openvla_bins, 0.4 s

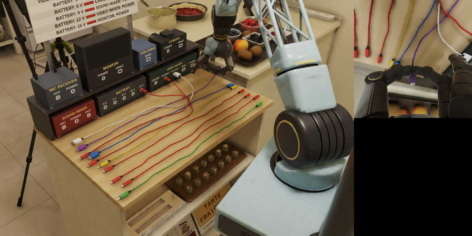R 173 -203 1544, -2 70 71, -91 -30 27, 0, tips 0 -12 158, 30 96 176, 0 8 161, -30 96 175. Camera 832, 0 -81 -59

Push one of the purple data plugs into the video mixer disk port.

119 128 134 125 80 94 0 128 128 128 128 128 128 128 128 128 128 128 128
